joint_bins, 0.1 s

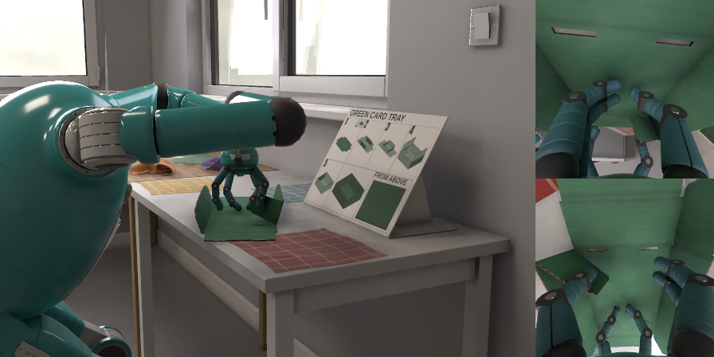R joints 122 45 -72 111 96 -92 -69, 435 -8 53, -1 0 -100, -95 32 1, 79, tips 0 -49 145, 12 48 146, -12 48 147. L joints 120 75 -88 110 -63 59 35, 482 103 23, -12 -45 -88, 95 -30 2, 11, tips 0 15 145, 12 -12 144, -12 -14 147. Torso joints 274. Base. Camera -37 -1405 365, 36 92 -17, 93 -36 -1

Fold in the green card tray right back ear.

128 128 128 128 128 128 128 163 128 127 129 128 128 128 128 128 128 128 128 128 128 128 128 128 62 128 128 128 128 128 128 128 128 128 128 128 128 128
